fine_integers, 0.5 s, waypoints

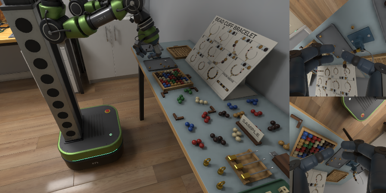R 384 -306 962, 0 26 -96, -71 68 19, 13, tips 0 -16 129, 12 14 130, -12 14 130. L 467 10 938, 7 -44 -89, 66 69 -29, 12, tips 0 15 130, 12 -14 131, -12 -14 131. Base. Camera 190 -990 1308, 20 75 -63, 97 -26 0
38364,-30633,96197,-11504,27892,3721,1260,0,-1555,12922,1152,1416,13042,-1152,1416,13042,46692,1050,93827,9933,26782,-5873,1215,0,1516,12979,1152,-1407,13055,-1152,-1411,13081,0,0,0

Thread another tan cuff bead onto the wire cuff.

38374,-30635,96192,-11504,27893,3725,1299,0,-1575,12933,1152,1439,13017,-1151,1439,13017,48385,857,83677,6220,29631,-1314,1211,0,1559,13002,1152,-1424,13071,-1151,-1423,13074,11,1,0
